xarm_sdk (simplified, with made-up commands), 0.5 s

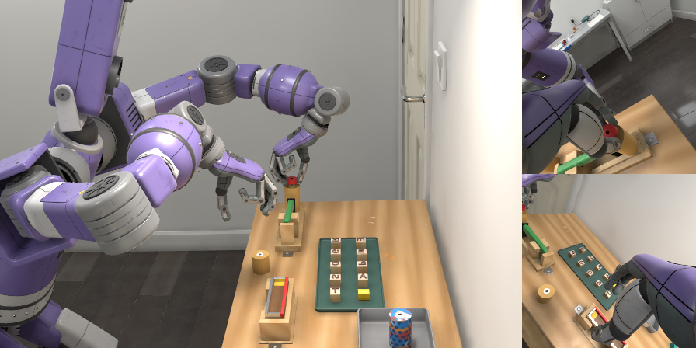R 439 -68 203, 0 0 -100, 95 32 0, 60, tips 15 9 125, 24 84 125, 6 84 125, -10 40 66. L 506 293 110, 0 0 -100, 100 4 0, 18, tips 15 -29 124, 23 -60 125, 6 -64 125, -10 -44 56. Base. Camera 614 -1277 796, -11 91 -39, 99 8 -8
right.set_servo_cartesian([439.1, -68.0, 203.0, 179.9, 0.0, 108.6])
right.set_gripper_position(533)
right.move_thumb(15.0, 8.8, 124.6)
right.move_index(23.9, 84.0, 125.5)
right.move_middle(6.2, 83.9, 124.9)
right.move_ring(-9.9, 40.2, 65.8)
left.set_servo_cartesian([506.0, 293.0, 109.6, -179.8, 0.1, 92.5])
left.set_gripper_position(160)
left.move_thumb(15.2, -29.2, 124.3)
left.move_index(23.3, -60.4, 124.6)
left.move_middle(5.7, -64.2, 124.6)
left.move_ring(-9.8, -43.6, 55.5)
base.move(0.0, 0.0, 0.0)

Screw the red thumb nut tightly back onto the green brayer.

right.set_servo_cartesian([439.1, -68.5, 202.9, 179.8, 0.0, 108.6])
right.set_gripper_position(530)
right.move_thumb(15.0, 9.5, 124.6)
right.move_index(23.9, 84.2, 125.5)
right.move_middle(6.3, 84.0, 124.9)
right.move_ring(-9.9, 40.2, 65.9)
left.set_servo_cartesian([505.3, 288.8, 111.0, -179.8, -0.1, 96.1])
left.set_gripper_position(202)
left.move_thumb(15.4, -26.8, 124.5)
left.move_index(22.8, -63.3, 125.0)
left.move_middle(5.7, -67.2, 125.1)
left.move_ring(-9.8, -43.7, 55.5)
base.move(-0.2, -0.1, 0.0)
